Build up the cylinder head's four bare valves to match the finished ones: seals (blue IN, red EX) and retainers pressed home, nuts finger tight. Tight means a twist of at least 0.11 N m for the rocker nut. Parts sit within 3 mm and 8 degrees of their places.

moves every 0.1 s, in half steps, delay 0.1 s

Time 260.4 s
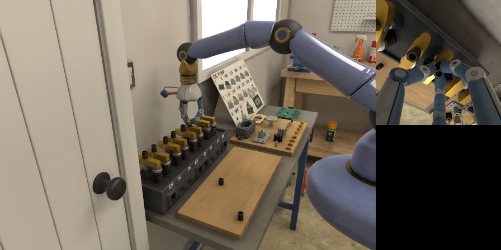C524 R499606499500600500539500592009t500488645i514504645m492508644e568527461

Rt501508496i487496494m509491494
Rt500499500i501500500m501500500
Rt500499500m499500500
Rt500499500i501502500m499501500
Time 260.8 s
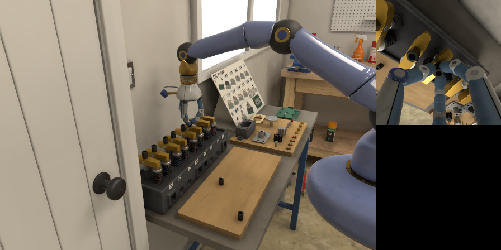C524 R499606499500600500539500592012t500486645i515503646m492509645e568527461

Rt500499499i501502500m499500499
Rt500498499i503503500m498501499
R500500500i503502500m498501499
Rt500499499m498501499
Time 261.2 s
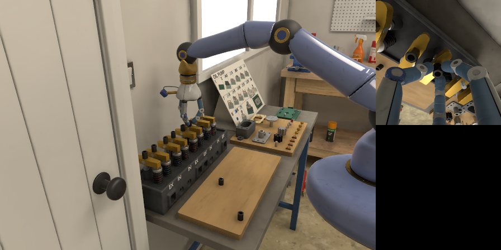C524 R498606500500600500539500592017t500482645i516505646m489510645e568528461

Rm499500500
R500498500t500500501i501501500m497501501
R500488500t500498502i500503501m496500502
R504476496500496500500m495500502
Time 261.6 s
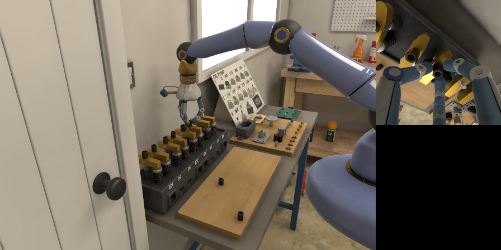C524 R498605500500600500539500592022t500481646i519507646m486511645e568527461

R512466480500482500500t500498501i500503501
R522466461500466500500
R531484440500448498500t500499500i500501500
R537508425500436498500t500499500m499500500
